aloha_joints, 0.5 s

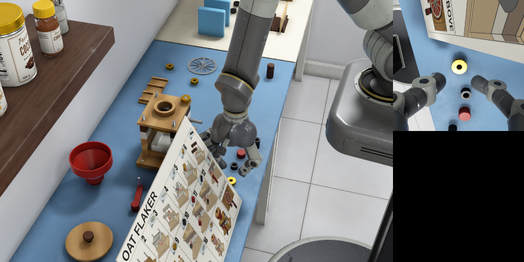R joints -33 35 -10 137 31 12 -7, 380 135 70, 0 0 -100, 100 -8 0, 33, tips 0 -29 176, 30 125 157, 0 27 178, -30 124 157. Torso joints 907. Base. Camera 89 1090 1098, 28 -68 -67, -93 -38 -1
[-0.571, 0.609, -0.175, 2.394, 0.533, 0.204, -0.124, 0.22, 0.000, -0.029, 0.176, 0.030, 0.125, 0.157, 0.000, 0.027, 0.178, -0.030, 0.124, 0.157, 0.907, 0.000, 0.000, 0.000]

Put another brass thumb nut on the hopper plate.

[-0.548, 0.620, -0.151, 2.390, 0.503, 0.188, -0.169, 0.22, 0.000, -0.029, 0.176, 0.030, 0.125, 0.157, 0.000, 0.027, 0.178, -0.030, 0.124, 0.157, 0.907, 0.000, 0.000, 0.000]
